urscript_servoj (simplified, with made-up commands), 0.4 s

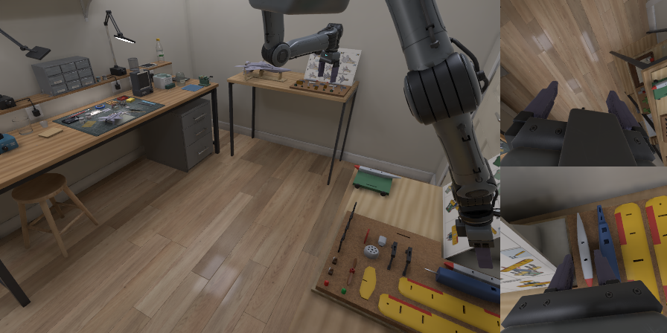R joints -15 47 -23 71 -7 -35 -83, 305 -576 934, 29 -37 -88, -79 -61 0, 39. L joints 6 8 8 96 29 -105 -37, 448 383 1144, 0 0 -100, 0 -100 0, 94. Torso joints 786. Base. Camera -464 -789 1534, 33 77 -55, 92 -38 1
right: servoj([-0.2572, 0.8264, -0.4071, 1.2407, -0.1224, -0.6022, -1.4417])
right: rq_move(148)
left: servoj([0.1113, 0.1452, 0.1330, 1.6697, 0.5137, -1.8326, -0.6485])
left: rq_move(0)
set_torso([0.786])
set_base([0.000, 0.000, 0.0000])

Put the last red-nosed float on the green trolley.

right: servoj([-0.1535, 0.7368, -0.4806, 1.0400, -0.0678, -0.5109, -1.5041])
left: servoj([0.1117, 0.1449, 0.1339, 1.6692, 0.5135, -1.8328, -0.6493])
set_base([0.000, 0.000, -0.0001])
